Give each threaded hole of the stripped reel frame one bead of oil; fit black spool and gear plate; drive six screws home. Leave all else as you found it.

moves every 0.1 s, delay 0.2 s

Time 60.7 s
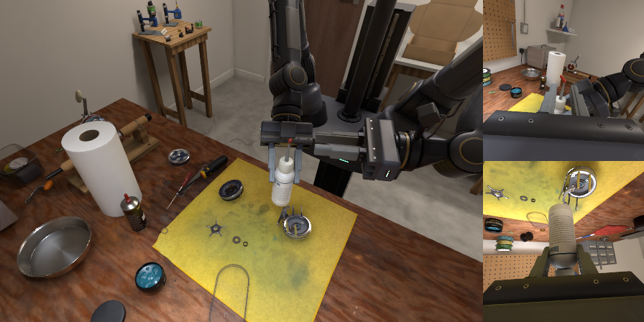C544 R522611346493559420600500492042e525528454 L534583346404509525524487596022e635533377

L496498502518498496500
L496499503517498497500
L494499503518498496500
L493499503517499496500
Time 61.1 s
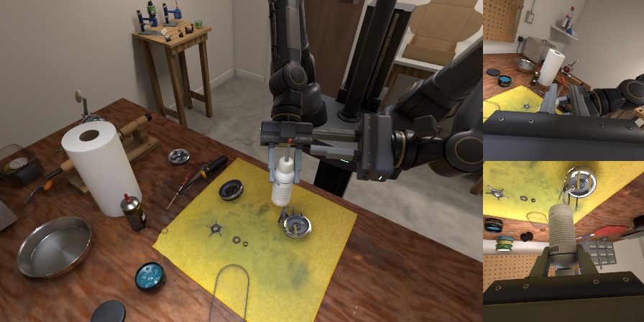C544 R522611346493559420600500492042e525528454 L532582346404508525520460590022e635533376

L491499503512499498500
L488500504506499499500
L486500504502500499500
L485500504
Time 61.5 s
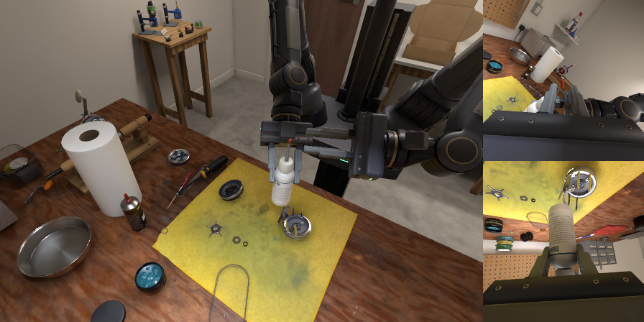C544 R522611346493559420600500492042e525528454 L528582347403507525516440578022e633533375

L486501504
L487501504
L492500503
hold
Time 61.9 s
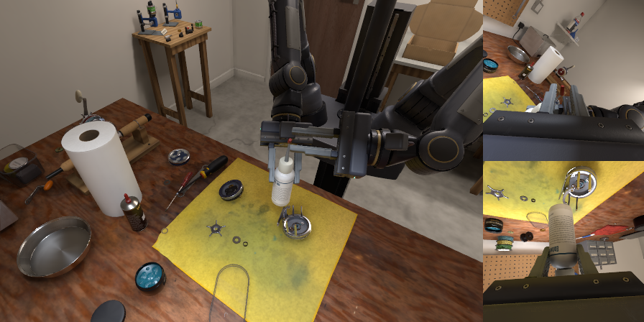C544 R522611346493559420600500492042e525528454 L522583348403507525515438577022e629534374

hold
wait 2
L500500501500500500478
hold
hold
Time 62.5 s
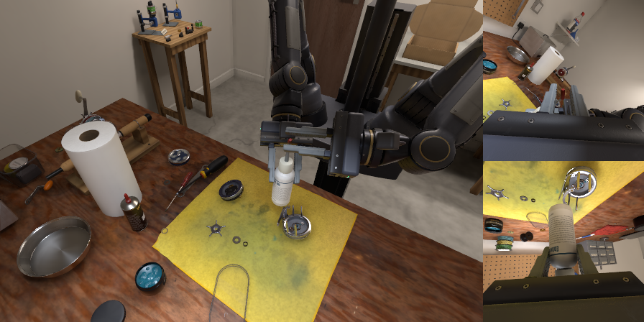C544 R522611346493559420600500492042e525528454 L520583348403507525515438577022e628535373

hold
hold
hold
hold
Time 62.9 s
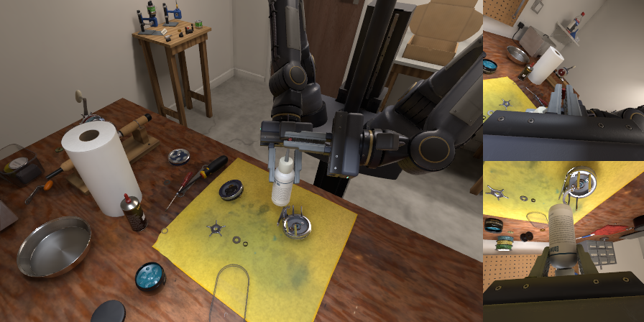C544 R522611346493559420600500492042e525528454 L520583348403507525515438577006e628535373

hold
L501498502494500501500
L501498502488500502500
L501499503485500503500
L501499503485500503500
L501499503485500502500
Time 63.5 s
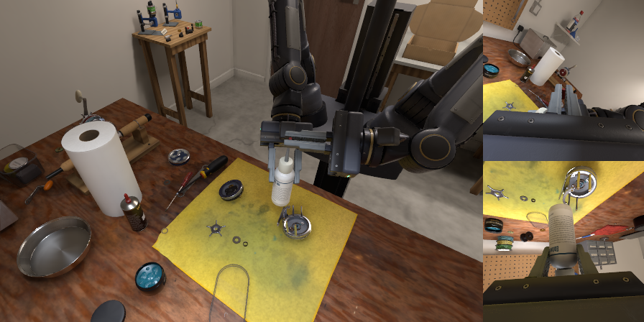C544 R522611346493559420600500492042e525528454 L520583348403508524516445582006e629534374

L500499503485500502500
L500499503484500502500e498497505
L501499502485500502500
L501499502485500502500
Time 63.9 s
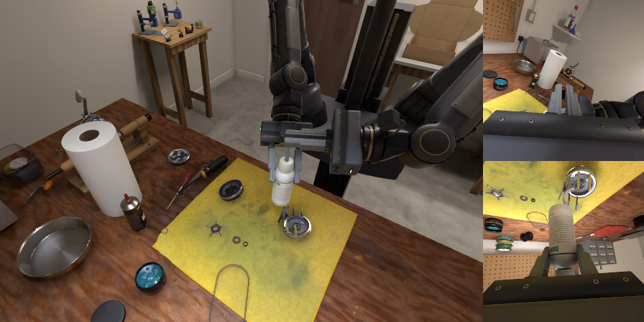C544 R523611346493559419600500492042e525528455 L520583349403510522518466592006e630534375

L501499502485500502500
L501499503485500502500
L501499503486501502500
L500501502491501501500
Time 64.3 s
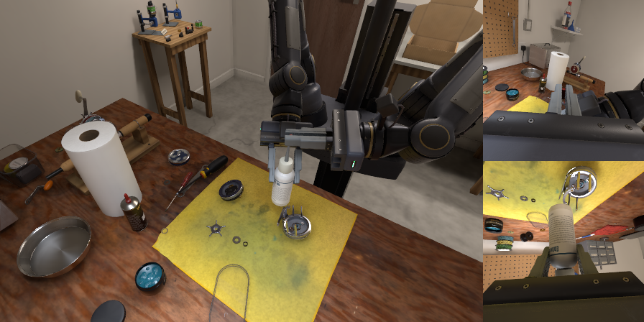C544 R522611346493559420600500492042e525528454 L520583350403512520518488598006e630532377

L500502501497500501500
hold
hold
hold
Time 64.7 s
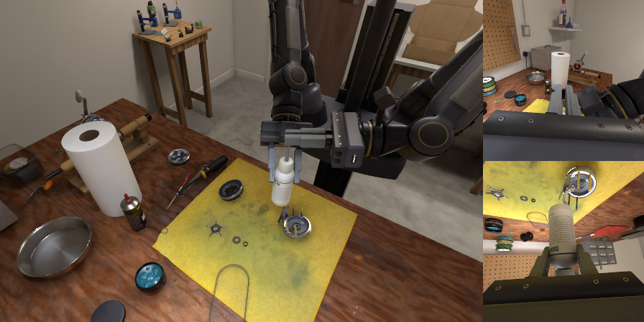C544 R522611346493559420600500492042e525528454 L520583350403512519519502598006e630532377

L501502502
L501505501
L500506501
L500506501
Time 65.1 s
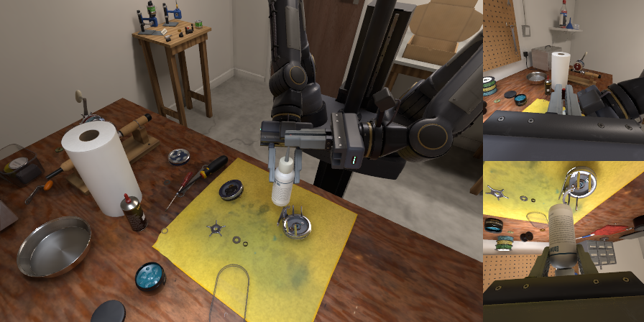C544 R523611346493559419600500492042e525528454 L520584350402512519519502598006e630532377

L501506501
L501506501
L501507501
L501508501
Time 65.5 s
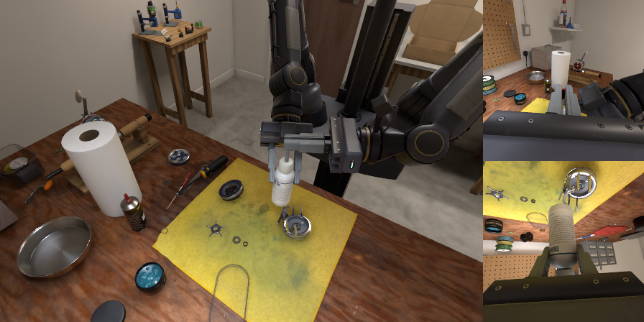C544 R523612346493559420600500492042e524528454 L520586350402511519519502598006e629533376

L501505501
L501500502
L501497502
L501496502
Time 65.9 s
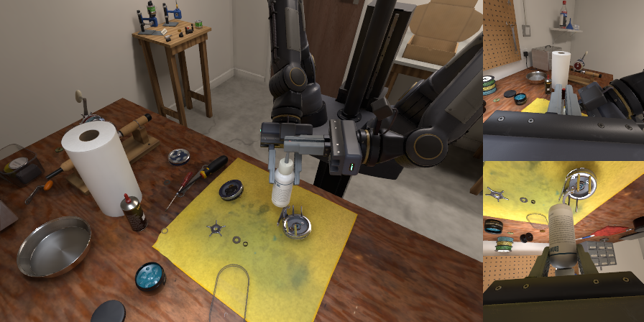C544 R523612346493559420600500492042e524528454 L520587350402510519519502598006e629534375

hold
hold
hold
L501499501500500500516
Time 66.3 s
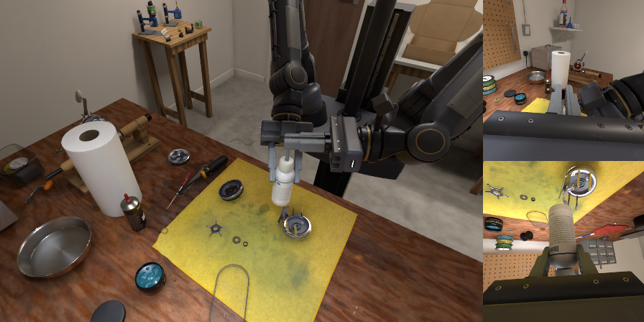C544 R523611346493559419600501492042e525528455 L520586350402512519519502598006e629533376

hold
hold
hold
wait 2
L508499500
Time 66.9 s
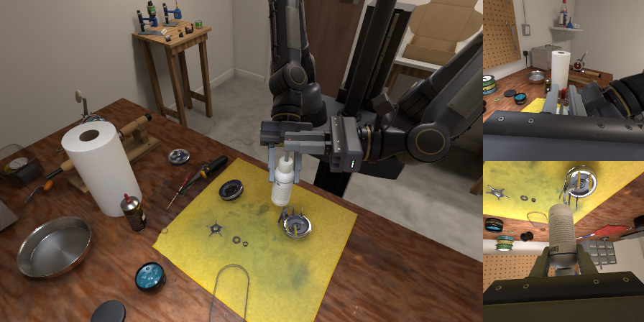C544 R522611346493559419600500492042e525528454 L520586350402512519519501598022e629533376

L521497498
L531495496
L534494495
L526496496
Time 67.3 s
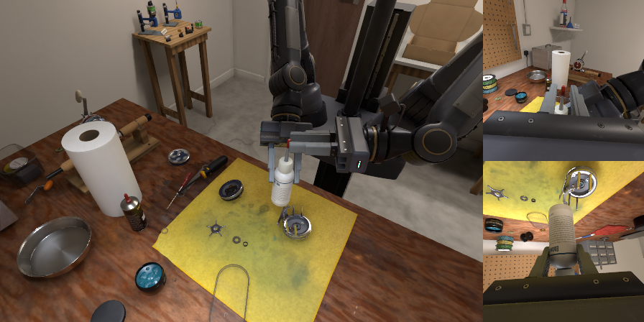C544 R522611346493559420600500492042e525528454 L524585349402512519519501598022e632532377

L513498499
hold
hold
hold
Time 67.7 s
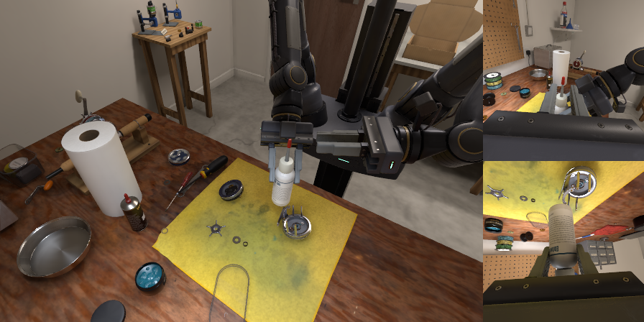C544 R523611346493559420600500492042e525528454 L535584347402512519519501598022e638531381

R481494510500501500500 L520497497497500499500
R461489519501501500500 L539495494493500497500
R452486523501501500500 L539495496487500495500
R452486522501501500500 L528498498482500492500
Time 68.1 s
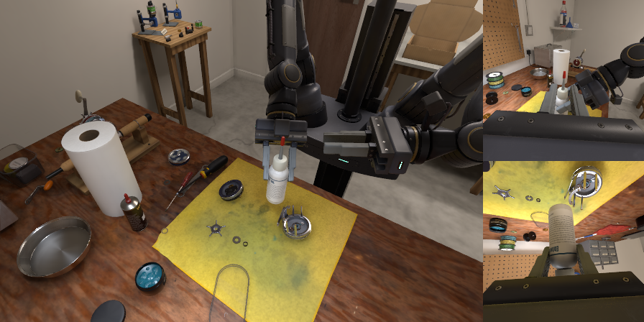C544 R517610348493559420600500491042e524528456 L541583346403513518519504598022e640530382

R451487521501502500500 L521500498479501491500
R453487521501502500500e499499513 L518500499478501491500
R453488521501504500500 L517500499477501490500
R453489522501506500500 L517499500477502489500
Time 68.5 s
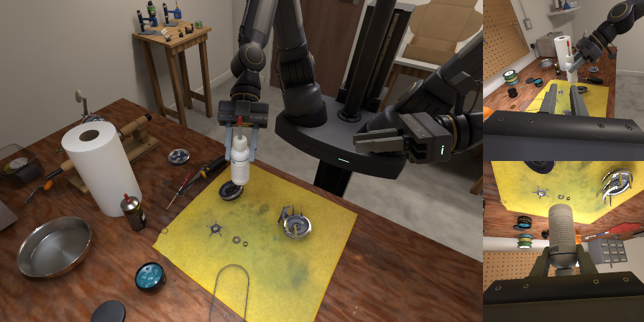C544 R496604357492561421599500489042e521527466 L553583344405529513521528594022e648528391

R449491523501509500500 L517499500477504488500
R449493522501511500500 L517499500478505488500
R450495522501515500500 L517500500479506488500
R453496522501517500500 L517500500480507488500
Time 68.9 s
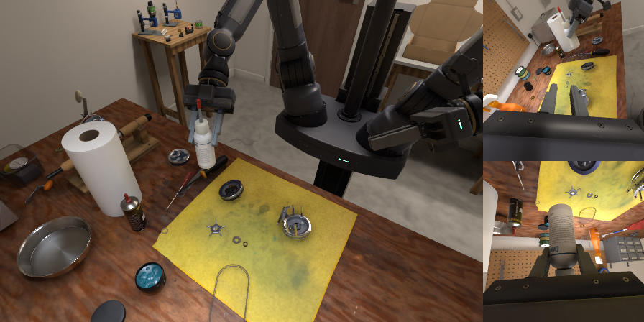C544 R475600366484562423598500479042e521527470 L560583344412547504532554578022e654527400

R455497521501518501500 L517499500480508487500
R456498520500518501500 L518499500480508486500
R458499519499518501500 L518500500481508486500
R459500519499518501500 L518500500482509486500
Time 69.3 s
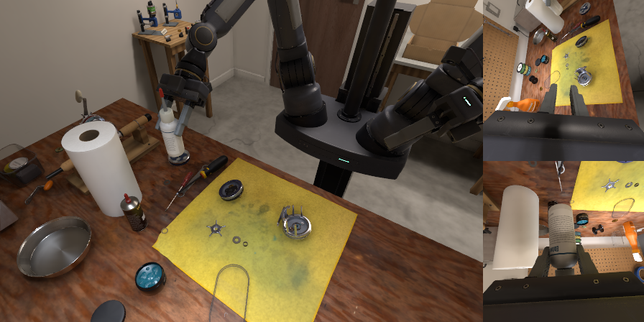C544 R454599375465563431590501456042e521527469 L567583343422562496550567555022e659527406

R458504519498519502500 L518499499483511485500
R460510519497518502500 L518498499484511484500
R466525517498515502500 L519499500484512484500
R476538513499511501500 L518499501485512484500
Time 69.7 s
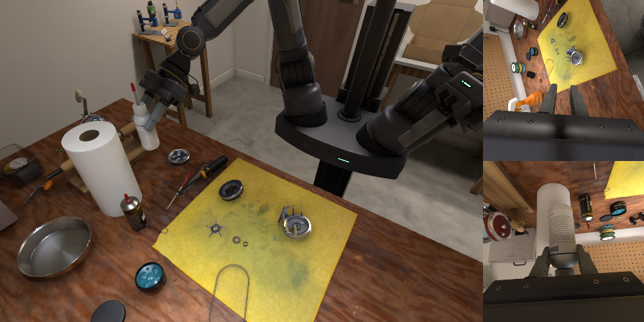C544 R436601383447561441574501433042e521527463 L575583343436576488571565528022e662528410

R487545508499506501500 L517499500487512485500
R496544504 L516498500488512485500
R501540502 L517498500489512485500
R502540500 L519498500489513483500
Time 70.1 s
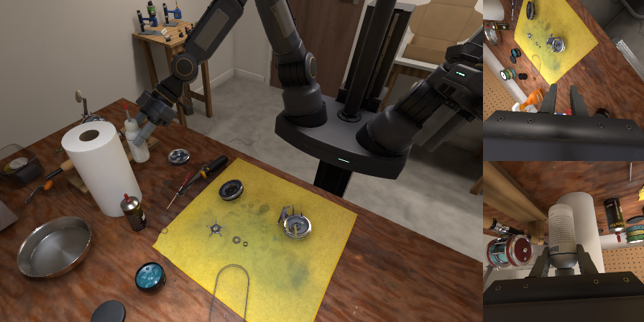C544 R426617387438559448564500424042e509533459 L582582342452585480587550501022e663529412

R502530500 L519498500490514483500
R502519500 L518498500490514482500
R502509501 L519498500491514482500
L519498500492515481500
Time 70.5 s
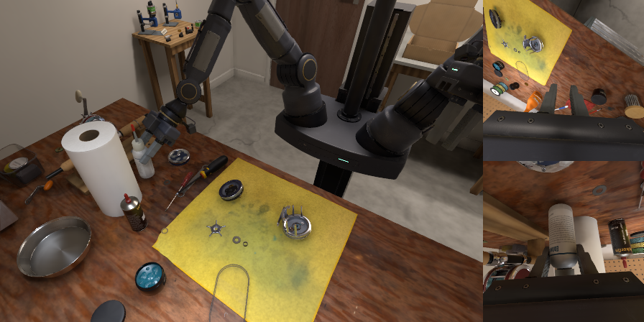C544 R426633387438559448565500424042e496541462 L590581342469592474594525477022e664529412

R501500501 L515498500495511486500
L507499500498505494500
hold
hold
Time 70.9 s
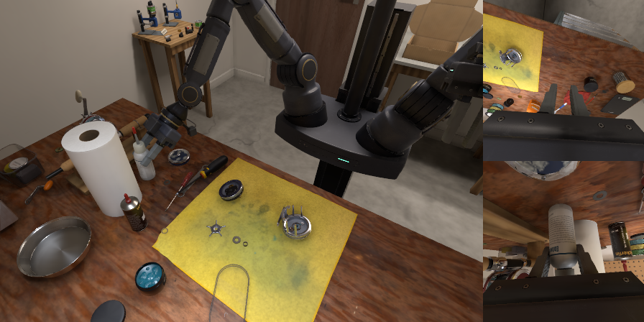C544 R426634388438559448565500424042e494542462 L596581342485594469591500458022e664529412

R501500501500500500535
hold
hold
hold
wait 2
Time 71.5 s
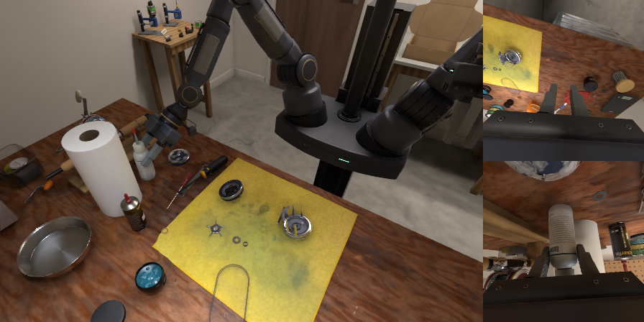C544 R427634388438559448565500424051e494542462 L596581341486594469591500458022e664529412

hold
hold
hold
hold
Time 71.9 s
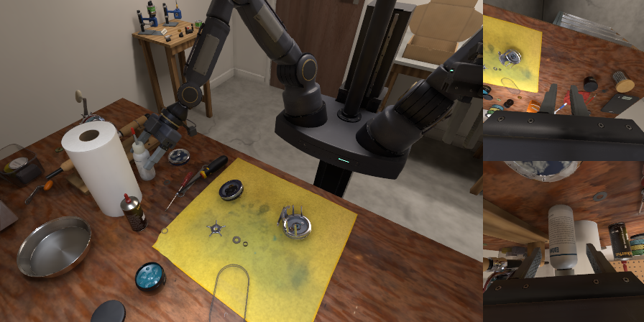C544 R427634387438559448565500424077e494542462 L596581341486594469591500458022e664529412

R501499500
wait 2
R502498502
R510490509
R519481516
R523476519
R522473518
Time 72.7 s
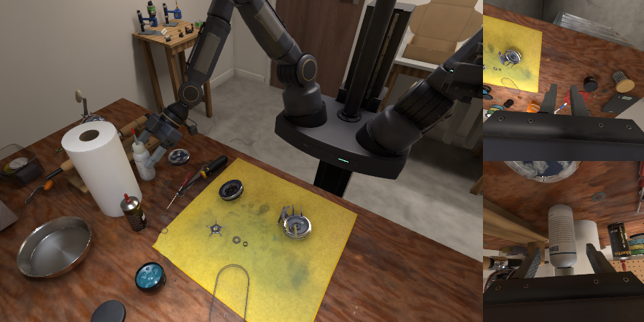C544 R428633389438559448565500424077e496541463 L596581341486594469591500458022e664529412

R517468514
R511463510e532482515
R507469506e526487509
R503478503e519491502
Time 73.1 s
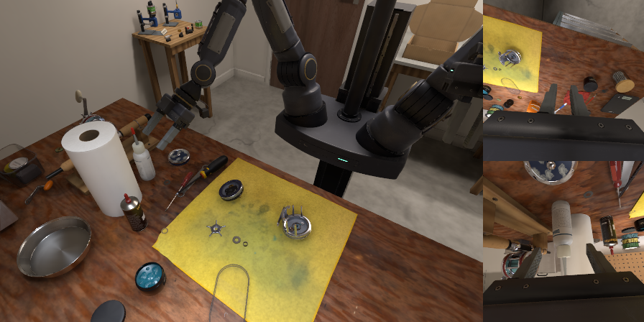C544 R437621396438559448565500424077e508532471 L596581342486594469591500458022e664529412

R502485502e516493497
R502486502e518493492
R502486502
R502485502e524494482
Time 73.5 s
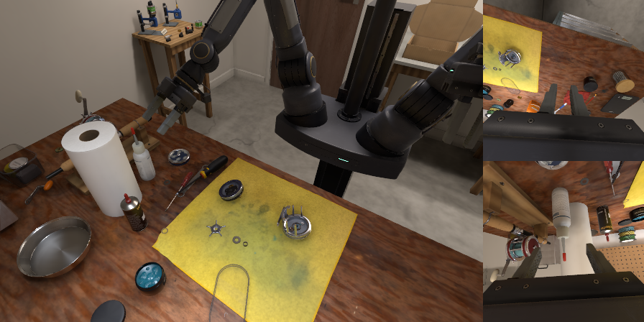C544 R439610398438559448565500424077e518528473 L596581341486594469591500458022e664529411

R502483502e529494477
R502474502e534494477
R503469504e534495482
R503470505e529497487
